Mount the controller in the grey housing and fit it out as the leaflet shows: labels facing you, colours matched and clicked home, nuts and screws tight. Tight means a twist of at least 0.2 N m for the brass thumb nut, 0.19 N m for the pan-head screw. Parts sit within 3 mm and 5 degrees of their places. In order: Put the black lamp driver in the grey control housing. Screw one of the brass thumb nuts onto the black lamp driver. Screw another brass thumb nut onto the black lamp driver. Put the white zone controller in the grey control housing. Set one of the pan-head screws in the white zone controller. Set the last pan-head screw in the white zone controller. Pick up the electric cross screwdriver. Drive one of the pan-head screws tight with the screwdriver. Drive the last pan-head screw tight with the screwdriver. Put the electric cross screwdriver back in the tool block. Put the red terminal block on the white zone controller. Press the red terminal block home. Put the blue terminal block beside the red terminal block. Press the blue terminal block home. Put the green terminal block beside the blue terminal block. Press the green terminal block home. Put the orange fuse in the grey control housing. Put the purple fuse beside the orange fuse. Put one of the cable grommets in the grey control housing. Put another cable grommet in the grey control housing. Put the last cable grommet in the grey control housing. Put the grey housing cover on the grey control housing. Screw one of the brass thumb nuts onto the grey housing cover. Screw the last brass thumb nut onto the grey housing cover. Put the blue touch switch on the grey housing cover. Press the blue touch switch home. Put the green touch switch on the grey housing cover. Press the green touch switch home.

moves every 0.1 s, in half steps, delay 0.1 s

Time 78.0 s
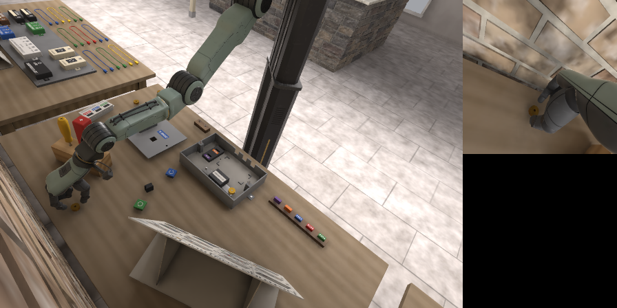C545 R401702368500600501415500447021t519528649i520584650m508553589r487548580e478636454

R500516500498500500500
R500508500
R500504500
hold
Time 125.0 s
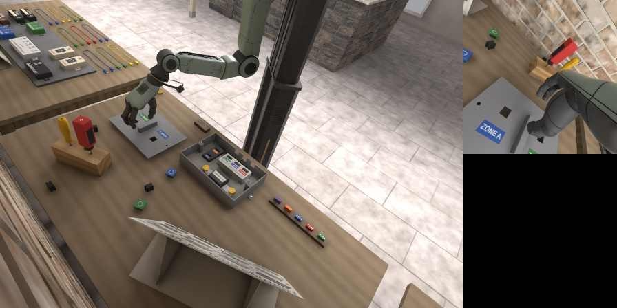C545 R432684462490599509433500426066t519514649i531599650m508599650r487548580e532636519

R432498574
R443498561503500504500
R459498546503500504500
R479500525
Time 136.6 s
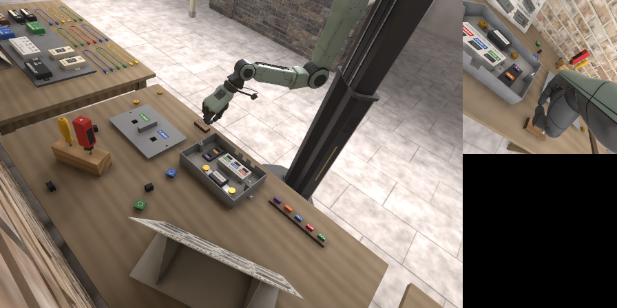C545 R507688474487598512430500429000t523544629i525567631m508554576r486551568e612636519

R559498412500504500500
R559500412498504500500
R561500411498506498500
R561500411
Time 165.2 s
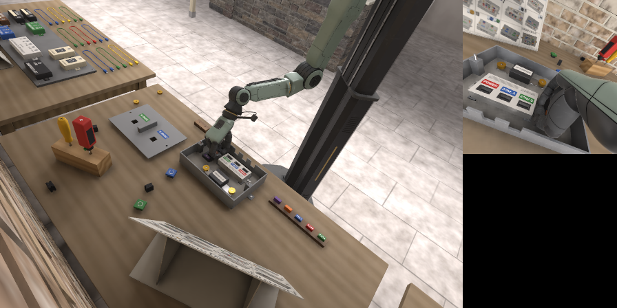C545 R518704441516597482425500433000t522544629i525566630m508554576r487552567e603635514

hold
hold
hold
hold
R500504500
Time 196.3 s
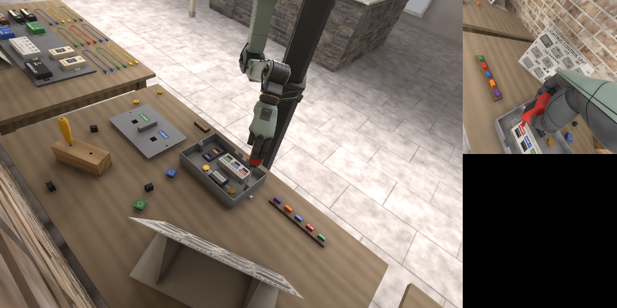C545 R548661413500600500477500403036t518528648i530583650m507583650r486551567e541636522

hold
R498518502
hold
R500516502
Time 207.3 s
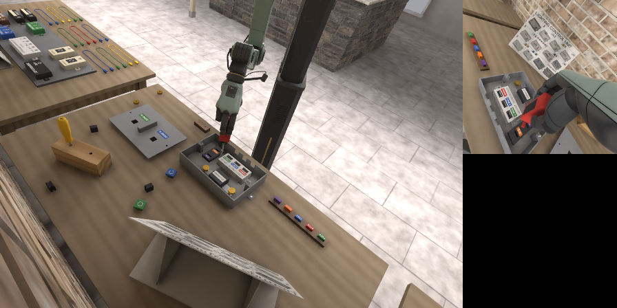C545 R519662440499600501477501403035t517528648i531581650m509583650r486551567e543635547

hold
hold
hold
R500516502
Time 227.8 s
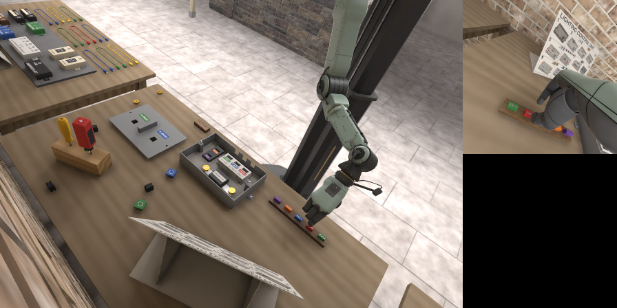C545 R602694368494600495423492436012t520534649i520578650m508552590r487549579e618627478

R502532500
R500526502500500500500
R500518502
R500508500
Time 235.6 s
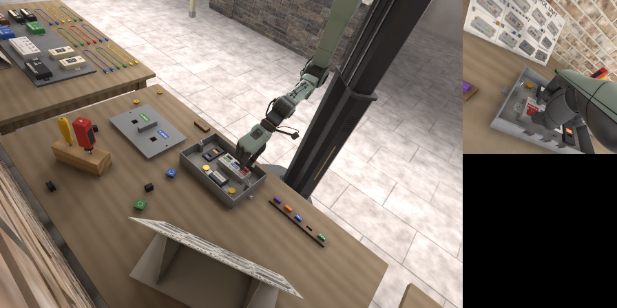C545 R542691421492599493423490437008t519536648i521576649m508552583r487549573e613636520

R485506489m500500503
R495512497r500500502
R500516500m500500503
R500522502i500500501m499501502
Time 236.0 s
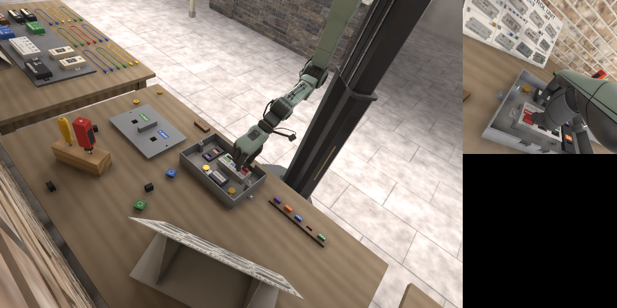C545 R539691419490599492423487437009t519535648i521576650m508552587r487548579e612636518

R498524502
R498526500
Rm500500501
R498524502500502502500t501499502
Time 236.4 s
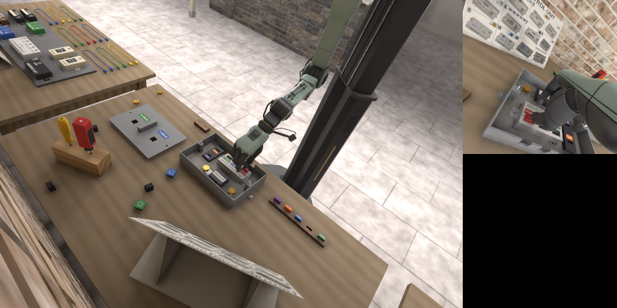C545 R539692419490599492424487437009t519536648i521577651m508552589r487548579e612636518

R498514502
R498506502
R498498500t501498501
R500492502t501498501
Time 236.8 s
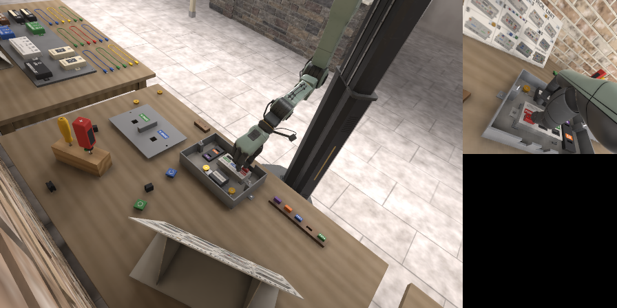C545 R539691419490599492423487437009t519537649i521577651m508552590r487548579e612636518

R500492502t501498500
Rt500500499
R500500500
Rt499501499
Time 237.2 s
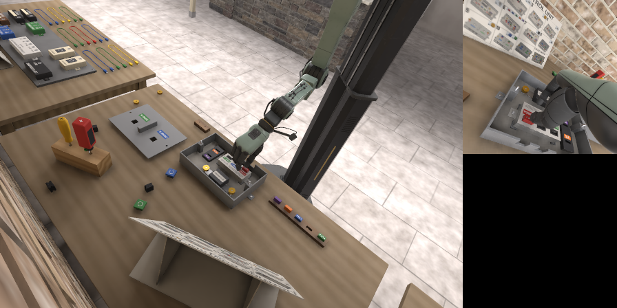C545 R539690419489599492423487438010t520535649i521577651m508552590r487548579e612636519

hold
hold
R509484494t500498500i500502499
R523464483
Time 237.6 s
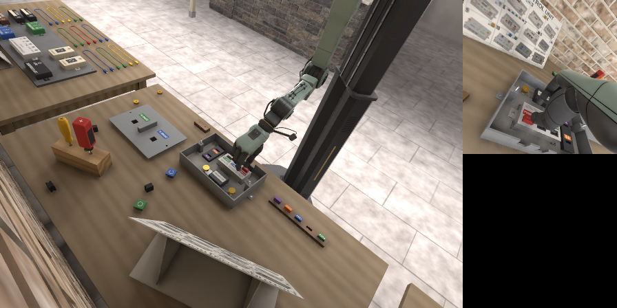C545 R539690419489599492423487438009t520536649i521577651m508552590r487548579e612636519

R542460467500498498500t500499500
R559470451502498498500
R572484442502500498500
R575494439502500498500
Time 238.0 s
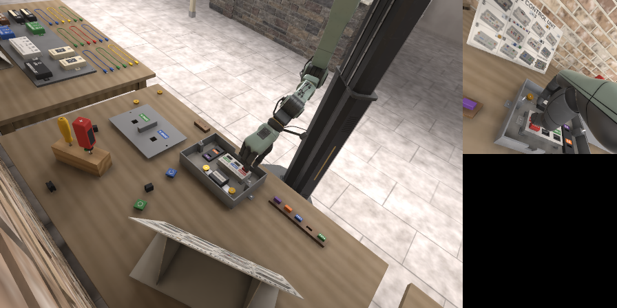C545 R548683412490599492423487437012t519534649i521578650m508552590r487548579e612636517

R575498439
R577498441502500498500
R577500441501500496500
R575500439501498496500
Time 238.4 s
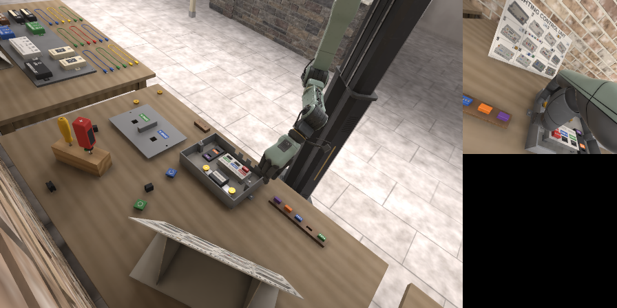C545 R565682399491599493423488437012t519534649i521578650m508552590r487548579e611635509

R575504439
R575506441501500496500
R572516444
R567526447502498498500
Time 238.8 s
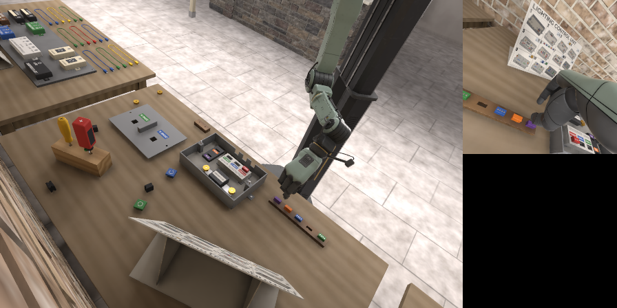C545 R581683385493600494423491437012t519534649i521578650m508552590r487548579e612633497

R549536461
R528540478
R512532491
hold
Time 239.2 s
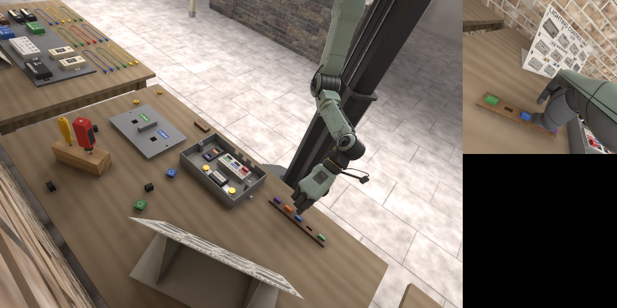C545 R592691376493600495423492436012t519534649i521578650m508552590r487548579e614631488

hold
hold
hold
hold
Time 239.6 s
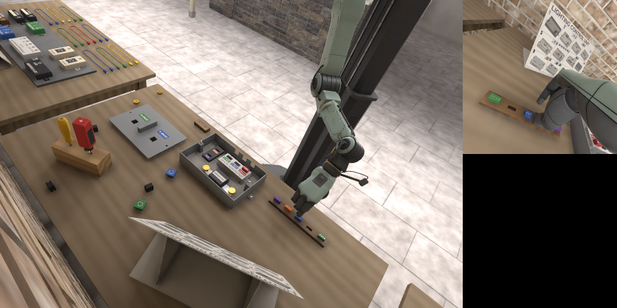C545 R593692376494600495423492436012t519534649i521578650m508552590r487548579e614631487

hold
R500518500
R500536500
R500538500
R500532500
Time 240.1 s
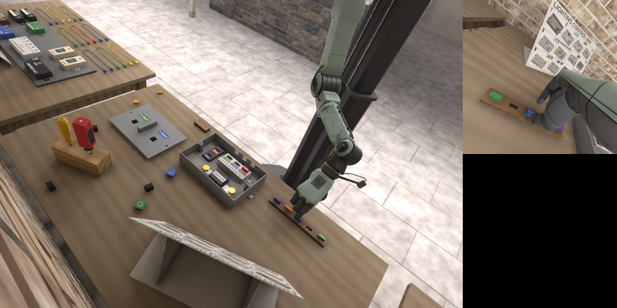C545 R593696376494600495423492436012t519534649i521578650m508552590r487548579e614630487

R500526502
R500518502
R500510502
R500502500
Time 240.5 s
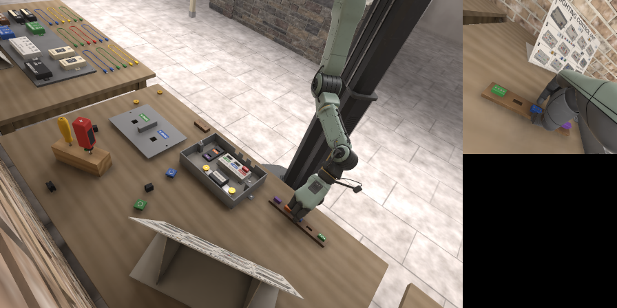C545 R593702376494600495423492436012t519534649i521578650m508552590r487548579e614630486

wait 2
Rt500502500
Rt500505500i500497501
hold
Rt500504500i500496500
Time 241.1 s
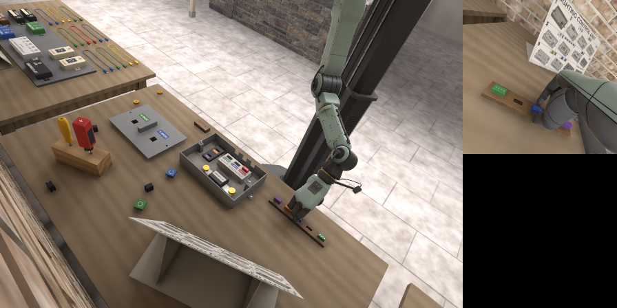C545 R593702376494600495423492436009t519537649i521577650m508552590r487548579e614630486

Rt500504500i500494500
Rt500504500i500494500
Rt500499500i501495500
Ri501494500
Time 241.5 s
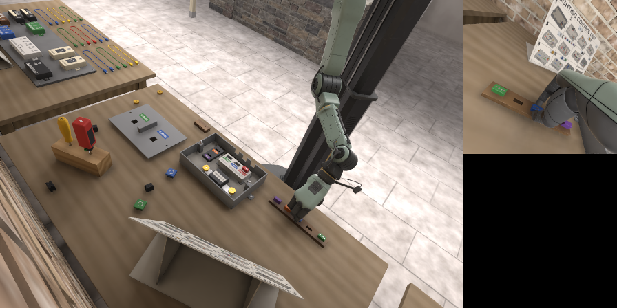C545 R593702376494600495423492436003t520540649i521571651m508552590r487548579e614630486

Rt500505499i501495499
Rt501512497i501491497m500500497r500501497
Rt502518495i502487495m500500496r500500496
Rt502518495i502487495
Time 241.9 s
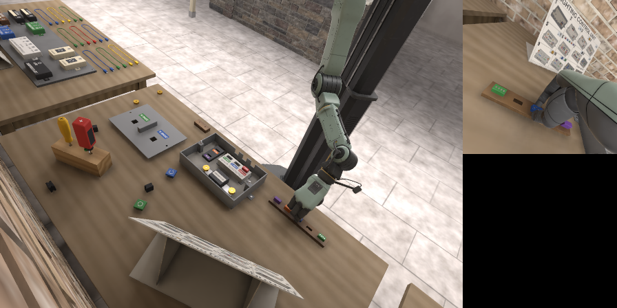C545 R593702376494600495423492436001t519540649i522568650m508552588r487549578e614630486

Rt502518495i503486495m500500496r500500497
Rm500500496r500500497
Ri502486495r500500497
Rm500500496r500501497
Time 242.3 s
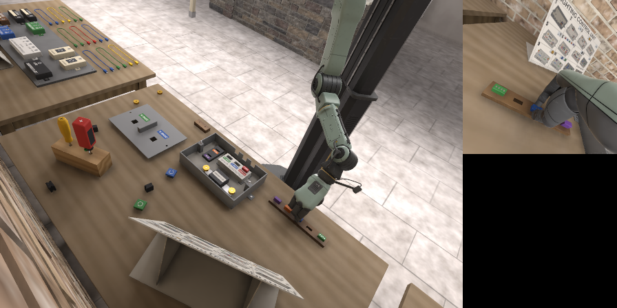C545 R593702376494600495423492436001t520540649i523568650m508553583r487549574e614630486

Rm500500496r500501497
R500494498
R500466500m500500497r500501497
R497436505
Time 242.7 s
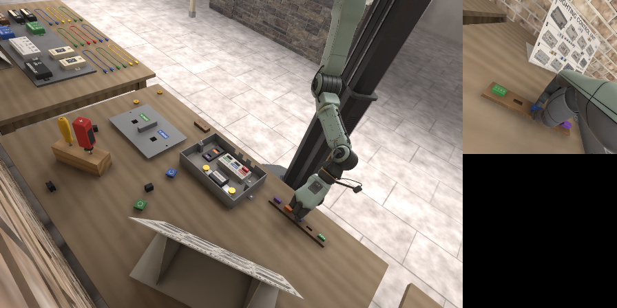C545 R593701376494600495423492436000t520541649i522568650m508553579r487549570e614630486

R484428530m500501497r500501498
R467436556
R455460577
R447480589r500501499
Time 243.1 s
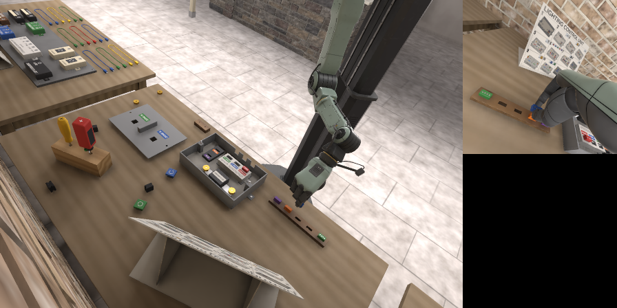C545 R588686384494600494423492436001t520541649i522568650m508554576r487551568e613633494

R444494592502502500500
R443500590
R436502585
R429502578500502500500
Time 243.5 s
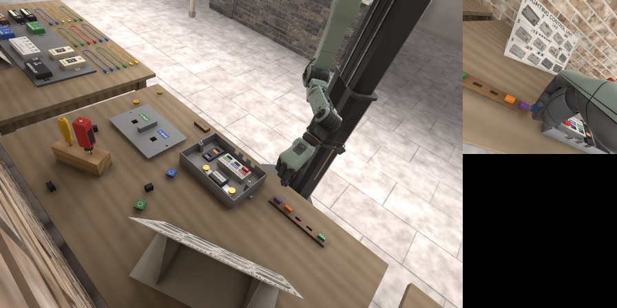C545 R576685404495600495423492437001t520541649i522568650m508554576r486552567e612636513

R420502568
R412502559500502502500
R408500550
R406504546
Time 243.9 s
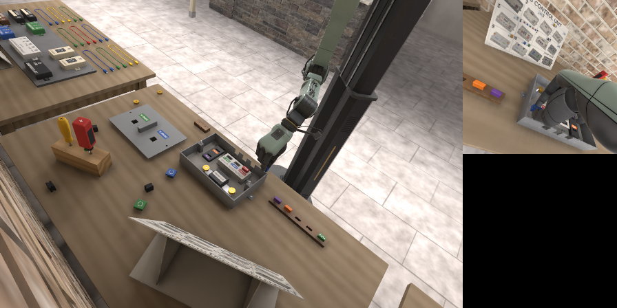C545 R558685419495600494422492437001t520541649i522568650m508554576r486552567e615636523

R407510544500502502500
R414518539
R439528529
R463534518500502502500
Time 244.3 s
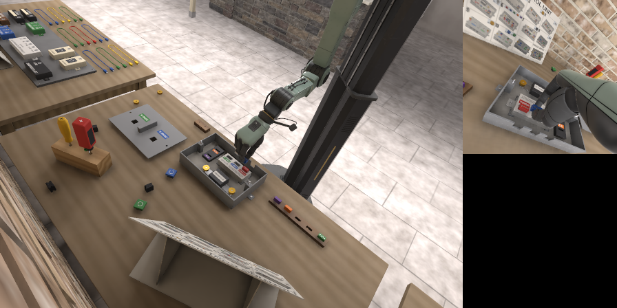C545 R539688428495600494422492438001t520541649i522568650m508554576r486552567e615636522

R483524508
hold
hold
hold
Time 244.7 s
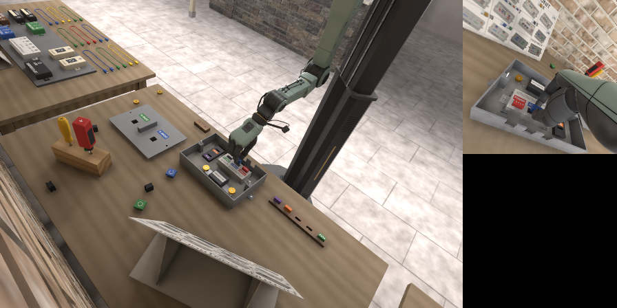C545 R535692430494600494422492438001t520541649i522568650m508554576r486552567e614636522

hold
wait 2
R500502498
R500506498502498500500
R498510498
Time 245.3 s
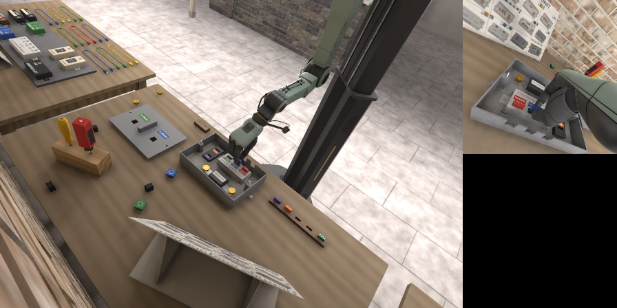C545 R535692429494600495422492438001t520541649i522568650m508554576r486552567e614636522

R498512500500498500500
R500510500
R500510500
R500510500
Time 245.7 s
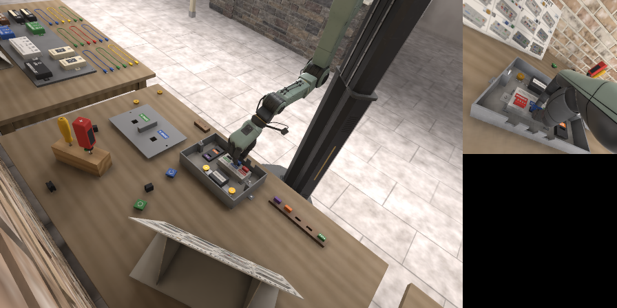C545 R535695429494600495423492437001t519541649i522568650m508554576r486552567e614636521

R500508500
hold
hold
R500500500
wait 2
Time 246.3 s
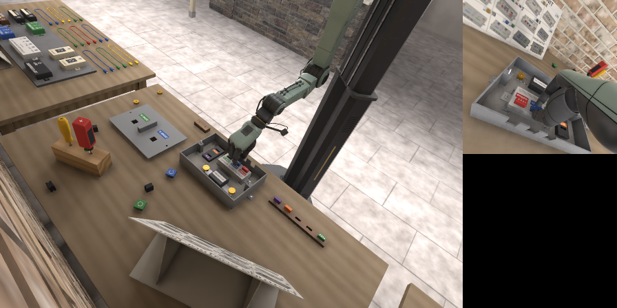C545 R535695429494600495423492437001t519541649i522568650m508554576r486552567e614636521

hold
R500500500
hold
hold
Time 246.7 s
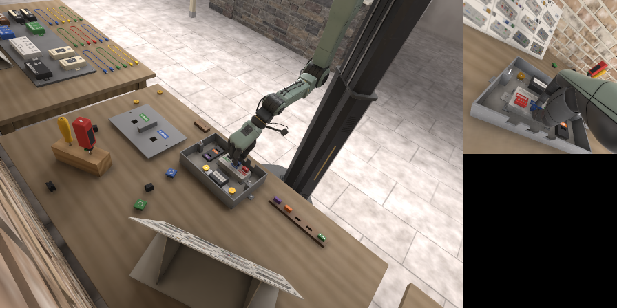C545 R535695429494600495423492437001t519541649i522568650m508554576r486552567e614636521

Rt503517495
Rt503513496i502489496
R500502500t501504499i501496499
R500504500t500499500i500501500
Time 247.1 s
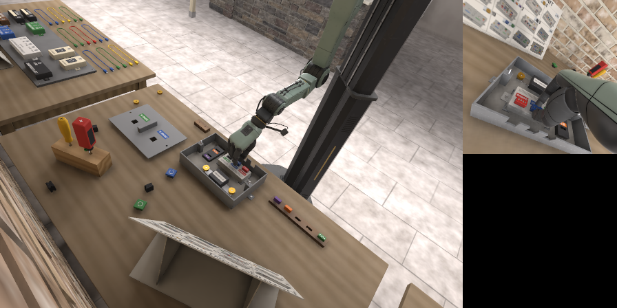C545 R535695429494600495423492437001t520541649i522569650m508554576r486552567e614636521

hold
Rt500499500
Rt500499500i500501500
Rt500497500i499503500
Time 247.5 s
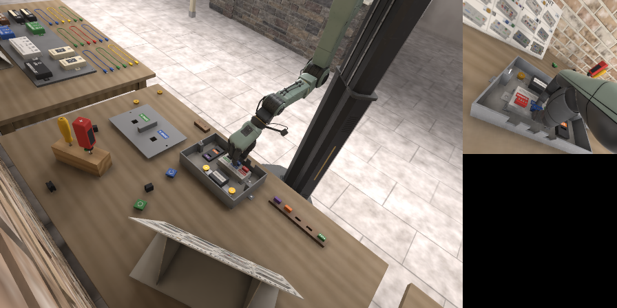C545 R535696429494600495423492437004t519539649i522570651m508554576r486552567e614636521

Rt500494500i499508500m500499503r500499504
Ri498508499m500500505r500499506
R500502500t500498499i499508499m500497507r500499506
Rt500501500i499503500m500499508r500499507
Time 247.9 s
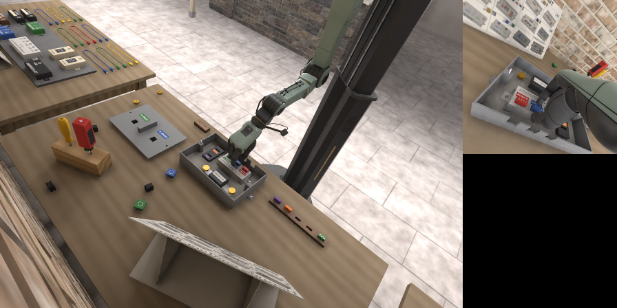C545 R535696429494600495423492437012t519534649i521577650m508553580r487550572e614636521

Ri500500501m500501505r500499506
Rt500501500i500498500m500501505r500498505
Ri500498500
Ri500497500m500500503
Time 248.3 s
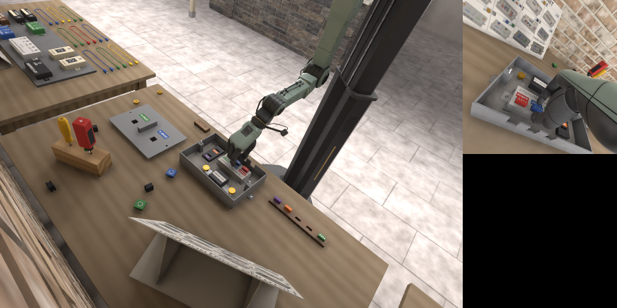C545 R535696429494600495423492437011t519535649i520578650m508552587r487549579e614636521

R500500500m500500502r500500501
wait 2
R500498500
R500492500
R500484498
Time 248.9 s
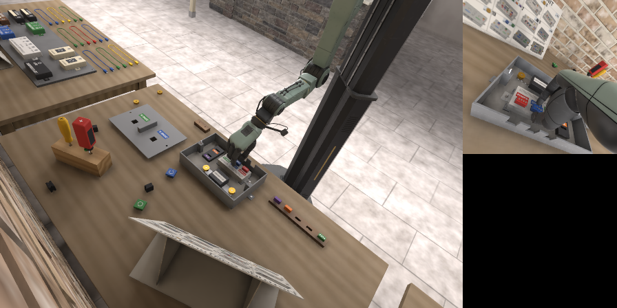C545 R535696429494600495423492437009t519536649i521576650m508552589r487548580e614636521

R495474497496500503500
R489470494495500505500i500501500
R481482490495500507500
R479496486497500505500
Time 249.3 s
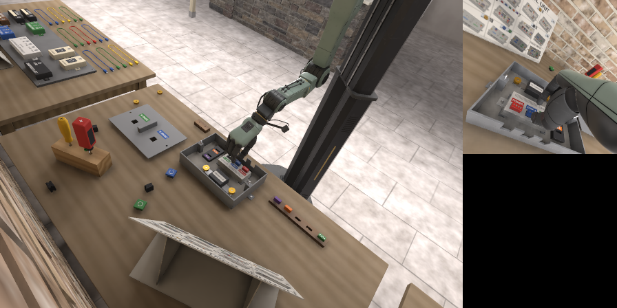C545 R533690428491599492423488437010t519536649i521577650m508552589r487548580e614636521

R486506491498500502500
R493512497
R500516500
R502516502
